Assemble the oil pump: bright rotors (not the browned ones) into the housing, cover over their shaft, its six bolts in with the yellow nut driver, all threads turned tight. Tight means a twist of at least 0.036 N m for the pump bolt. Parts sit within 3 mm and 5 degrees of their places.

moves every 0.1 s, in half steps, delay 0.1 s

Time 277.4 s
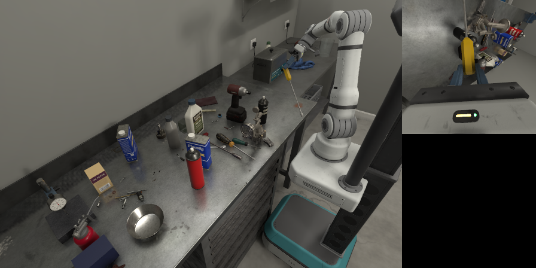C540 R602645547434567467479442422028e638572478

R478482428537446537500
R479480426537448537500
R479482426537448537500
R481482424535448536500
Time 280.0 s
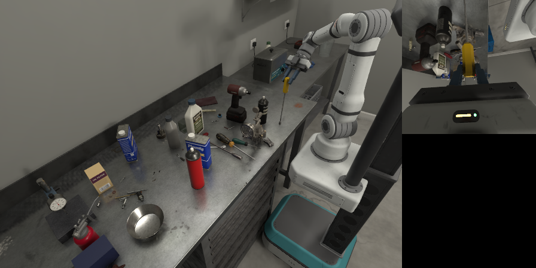C540 R596647515446574460560500420029e636567453

R502504502525500469500
R502504502525500467500
R503504503525500467500
R502504500525500469500
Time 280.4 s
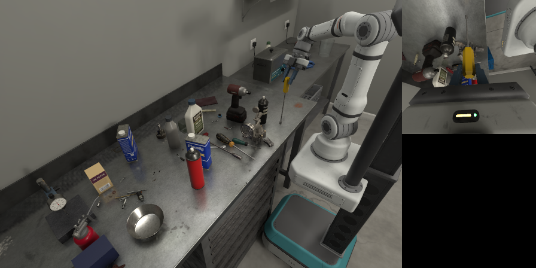C540 R596648515465590474560500420029e637567444

R502502500527500469500
R502502502527500469500
R502502502525500469500
R502504502523500470500
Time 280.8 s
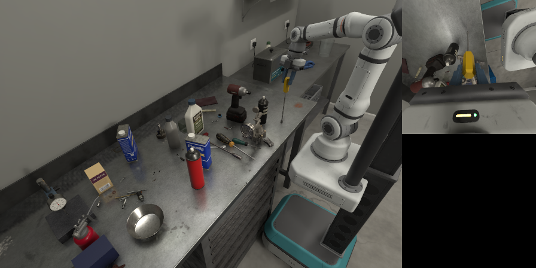C540 R596649516487599491561501420029e640567438

R502510500514500481500
R502518500
R502522500
R500520500
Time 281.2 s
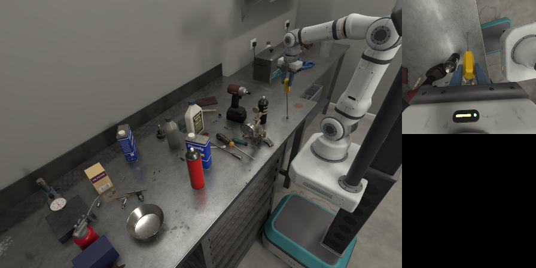C540 R597651516501600502561501421029e642568437

R500516498
R500506500
hold
hold
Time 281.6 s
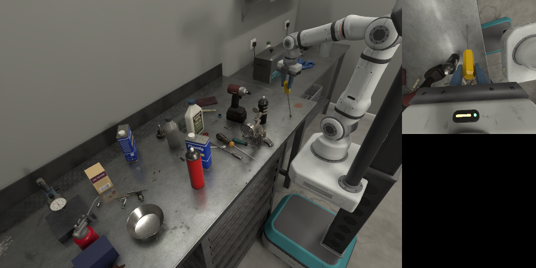C540 R597654516501600501561501420028e642567438

R500500500500500500490
R500498500
R500492500
R500486500
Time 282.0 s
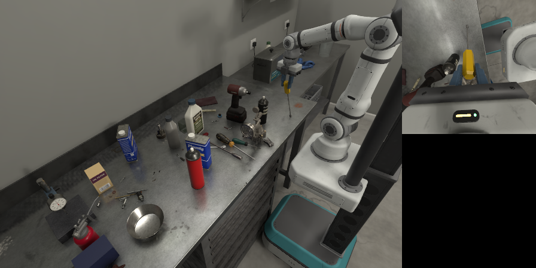C540 R597654516501600501561501420028e642567438

R500486500
hold
hold
hold
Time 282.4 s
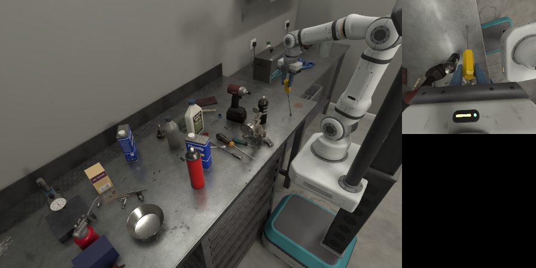C540 R597652516501600501561501420028e642568437

R500496498495500505500
R500490498489500512500
R498482500483500521500
R496480499480500528500
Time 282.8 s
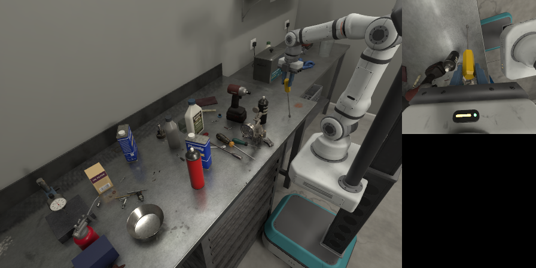C540 R597651515495600497561500420028e642568437

R497484497477502530500
R498492498478502526500
R498498500483500521500
R498502500489500514500
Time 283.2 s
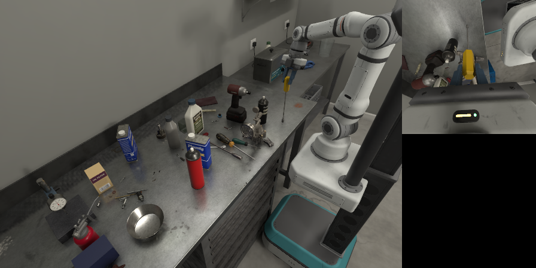C540 R596648515476595482560500420028e639567439

R498500500494500507500
hold
hold
hold
hold
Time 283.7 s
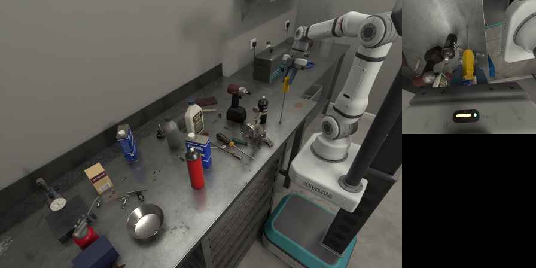C540 R596648515472594479560500420028e638567441

R500504498500500502508
R500508498
R502510500500500500500
R502510500
R500512500
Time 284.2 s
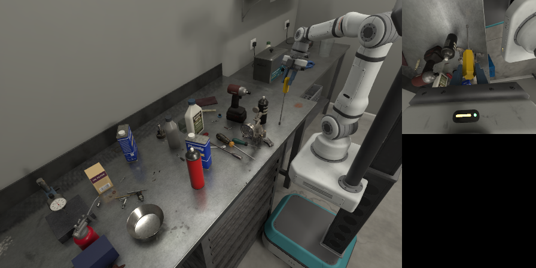C540 R596649515471593479560501420028e638567442

R500512500500500498500
R500510500506500491508
R502510502512500484500
R502508500516500481500
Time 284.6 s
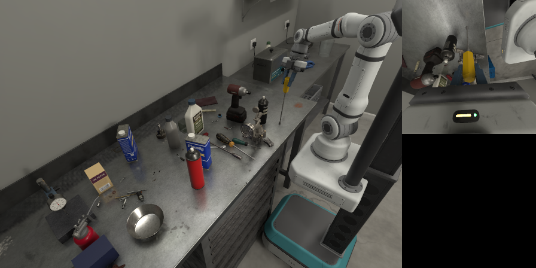C540 R596651515473594480560500420026e638567442

R502506500511500488500
R500502500505500495508
R500502502
hold
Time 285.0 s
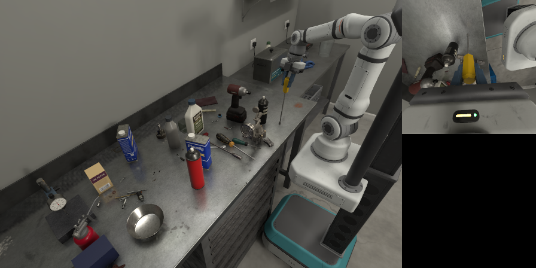C540 R596652515481597487560501420025e639567440

hold
R500500500
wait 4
R500502500
R500504500
R502506502506500493500
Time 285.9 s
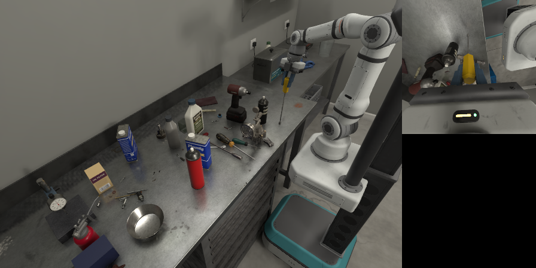C540 R596652515482597487560501420025e639567440

R502508502511500488500
R502510502514500484500
R502510502514500483500
R503510503514500483500
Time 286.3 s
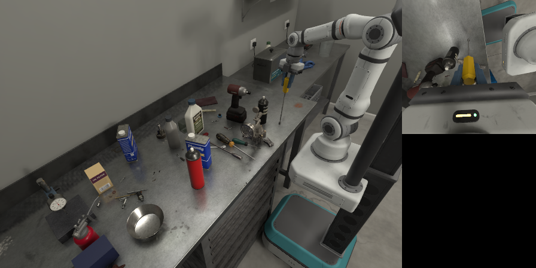C540 R596653516490599494560501420025e640567439

R502508502514500484500
R502506500508500490500
hold
R502504502
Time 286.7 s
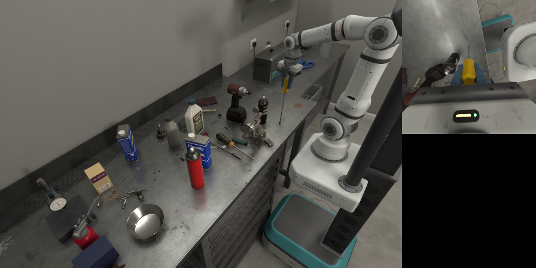C540 R597655516499600501560501420025e641567438

R500502500
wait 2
R500502500500500500490
hold
R500494500
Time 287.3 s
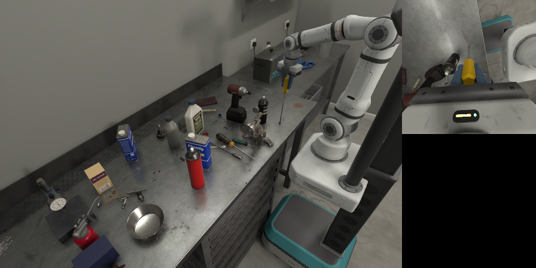C540 R597655516499600501560501420025e641567438

R500488500
R500488500
hold
hold
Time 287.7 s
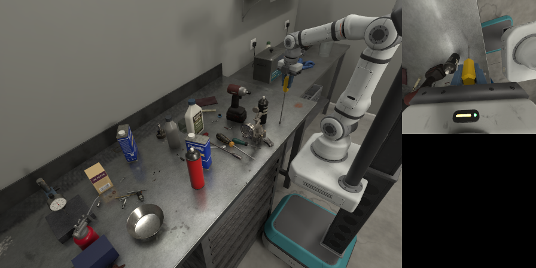C540 R597653516499600501560501420025e642567438

hold
R500490500
R498482498
R493470492500492500500
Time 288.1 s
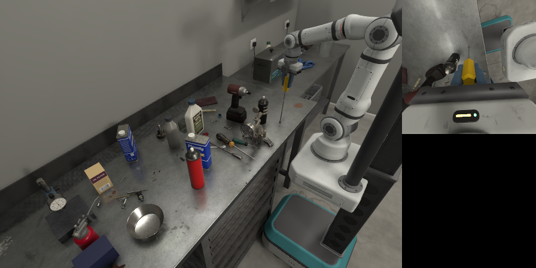C540 R597652516499600501560501420025e642567438

R490464481500482500500
R481464465502466500500
R472468451502450500500
R462474437502436498500
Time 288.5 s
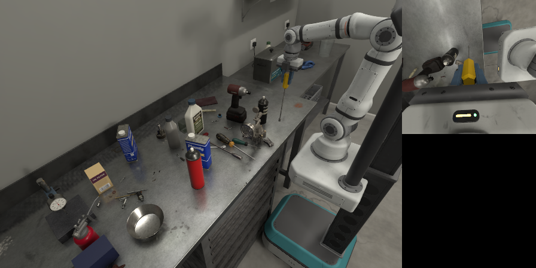C540 R594645511499600502573502431025e644568435

R458480430502428498500
R457484425502426500500
R457484423500424500500
R455484425500424500500
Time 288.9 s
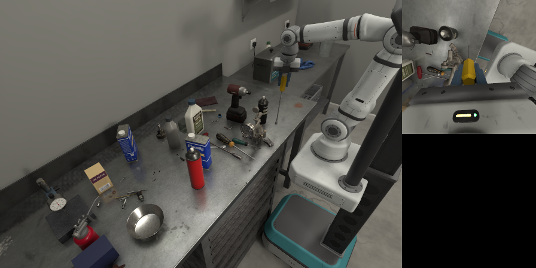C540 R585641497499600503597502474025e652569431

R454484427502424500500
R455484425502424500500
R456486427502426500500
R456490438500434500500
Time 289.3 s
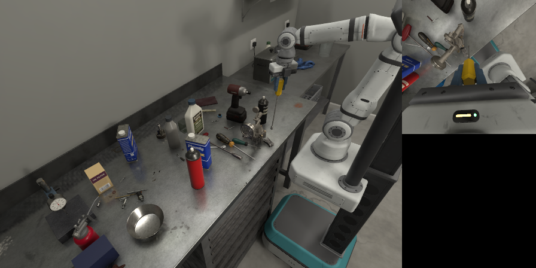C540 R576638482498600504596501527025e658570434

R457494452500446500500
R461500471500464500500
R466506489500478500500
R471508502
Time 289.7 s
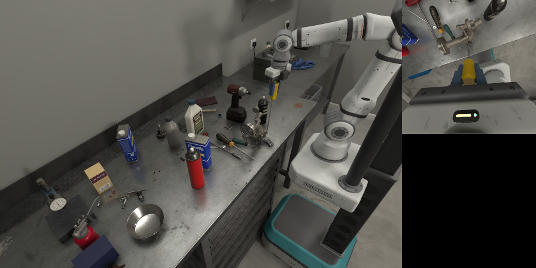C540 R568638474497600504582500557025e658569439

R478508508
R486506507
R493504505
hold
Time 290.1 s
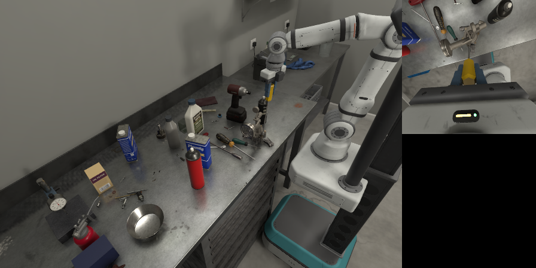C540 R564639475497600504581500559025e653568441

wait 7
R501498496
R501500496
R501504496
R500508498
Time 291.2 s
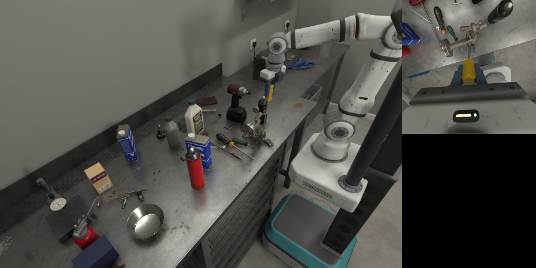C540 R564640474497600504581500559025e653568441

R500510500
R500510500
R500498500
hold
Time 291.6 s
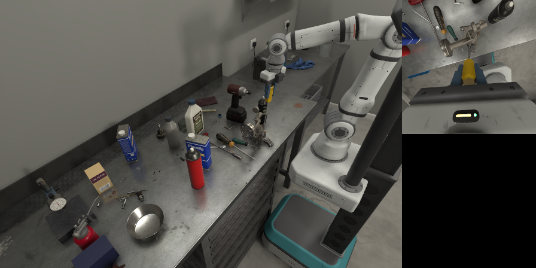C540 R564640474497600504581500559025e653568441

hold
R502500500
hold
hold
R498496500
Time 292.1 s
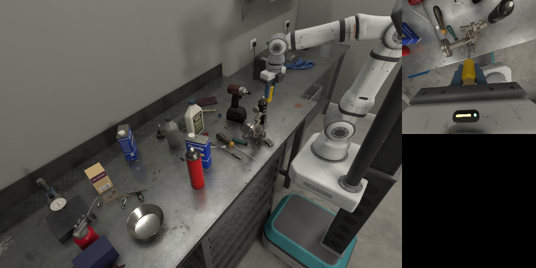C540 R564640474497600504581500559025e653568441

R498494500
hold
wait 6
R500500502
R497502503
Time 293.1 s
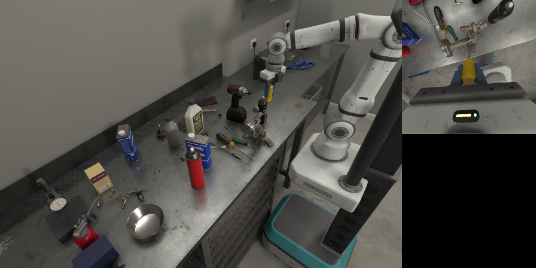C540 R563640474497600504581500559025e653568441

R497502503
R497500505
R496500507
R494500507
